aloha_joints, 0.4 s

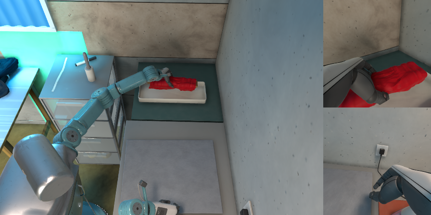R joints 114 23 -86 109 -127 79 -60, 586 22 142, 18 50 -85, 95 -32 2, 3, tips 16 34 125, 16 60 125, 6 43 75. L joints 63 73 -22 61 41 -67 81, 565 756 95, 53 0 -85, 1 -100 1, 34, tips 15 -12 124, 16 -78 126, 7 -45 63. Torso joints 156. Camera 567 -306 1194, -4 62 -79, 100 6 0
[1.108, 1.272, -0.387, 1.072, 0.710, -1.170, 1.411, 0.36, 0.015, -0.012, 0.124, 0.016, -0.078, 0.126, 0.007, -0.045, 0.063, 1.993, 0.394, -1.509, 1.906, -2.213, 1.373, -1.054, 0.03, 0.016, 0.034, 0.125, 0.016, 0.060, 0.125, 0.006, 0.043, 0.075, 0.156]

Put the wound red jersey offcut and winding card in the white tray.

[1.123, 1.263, -0.389, 1.039, 0.684, -1.163, 1.412, 0.20, 0.016, -0.029, 0.122, 0.017, -0.061, 0.123, 0.007, -0.045, 0.063, 1.993, 0.393, -1.509, 1.906, -2.213, 1.373, -1.054, 0.03, 0.016, 0.033, 0.125, 0.015, 0.061, 0.126, 0.006, 0.043, 0.074, 0.156]
